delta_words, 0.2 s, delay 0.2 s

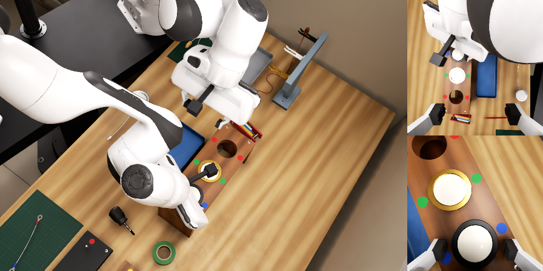R 95 1084 361, 46 86 21, 48 -4 -88, 73. L 106 900 500, -24 90 -36, -84 0 55, 80. Camera 1221, 11 89 44, 99 -12 0

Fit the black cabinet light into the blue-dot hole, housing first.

R right 1 up 3 away 2 tipaway 0 open 1 L right 0 tipaway 0
